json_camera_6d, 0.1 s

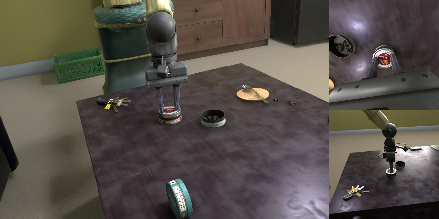R 13 -7 874, 10 90 41, -98 16 -11, 34. Camera 419, -11 -89 -44
{"arm": {"position": [0.013, -0.007, 0.874], "rotation": [0.171, 0.394, -0.903, -0.980, 0.163, -0.115], "gripper": 0.034}}

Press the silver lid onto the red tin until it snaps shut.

{"arm": {"position": [0.015, 0.011, 0.887], "rotation": [0.173, 0.411, -0.895, -0.980, 0.164, -0.114], "gripper": 0.034}}
